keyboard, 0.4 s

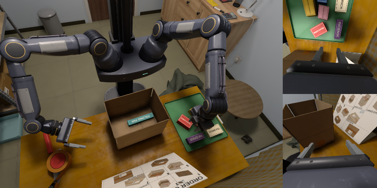R -223 763 221, 90 42 -7, -7 0 -100, 108. L 322 726 272, 0 100 1, 35 1 -94, 45. Base. Camera 918, 6 85 52, 100 -7 0

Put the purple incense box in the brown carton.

L> d57 f59 s20
